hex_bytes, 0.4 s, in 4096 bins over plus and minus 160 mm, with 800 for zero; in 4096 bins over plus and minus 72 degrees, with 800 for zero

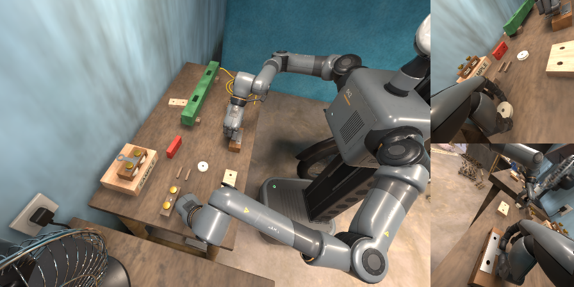R 117 640 554, 1 100 0, -37 0 -93, 1, tips 17 32 108, 25 56 109, 6 44 66, -13 42 58. L -32 658 228, 0 100 0, 62 0 -78, 20, tips 17 -21 124, 26 -71 125, 6 -44 67, -13 -42 60. Base. Camera 674, 5 78 62, 100 -6 0

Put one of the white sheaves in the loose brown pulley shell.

800800800800800800E107F979280880E88F80E8008008307FE7F3834800800800800800800F3B800800800800800800800800800800800800800800800
